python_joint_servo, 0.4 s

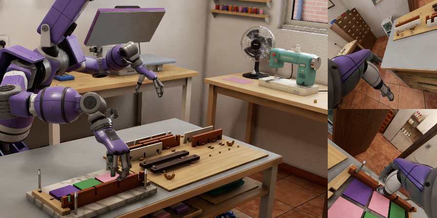R joints 103 74 -66 79 56 -65 41, 574 -556 83, 2 -7 -100, 83 -55 5, 24, tips 15 27 125, 24 66 126, 6 66 126, -10 40 66. L joints 57 70 -8 131 63 -89 41, 455 302 121, 0 0 -100, -100 0 0, 96, tips 15 12 123, 21 -106 124, 4 -106 125, -13 -107 122. Torso joints 363. Base. Camera 953 -1802 654, -19 94 -27, 98 21 4
right.servo_j([1.792, 1.292, -1.156, 1.375, 0.983, -1.134, 0.717])
right.gripper.move(0.024)
right.move_thumb(0.015, 0.027, 0.125)
right.move_index(0.024, 0.066, 0.126)
right.move_middle(0.006, 0.066, 0.126)
right.move_ring(-0.010, 0.040, 0.066)
left.servo_j([1.001, 1.219, -0.137, 2.286, 1.093, -1.561, 0.710])
left.gripper.move(0.096)
left.move_thumb(0.015, 0.012, 0.123)
left.move_index(0.021, -0.106, 0.124)
left.move_middle(0.004, -0.106, 0.125)
left.move_ring(-0.013, -0.107, 0.122)
torso.move(0.363)
base.move(0.000, 0.000, 0.000)

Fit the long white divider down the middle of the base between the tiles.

right.servo_j([1.801, 1.306, -1.141, 1.485, 0.960, -1.210, 0.789])
right.gripper.move(0.017)
right.move_thumb(0.015, 0.030, 0.124)
right.move_index(0.024, 0.064, 0.125)
right.move_middle(0.006, 0.065, 0.125)
right.move_ring(-0.011, 0.040, 0.066)
left.servo_j([1.000, 1.219, -0.136, 2.286, 1.094, -1.560, 0.709])
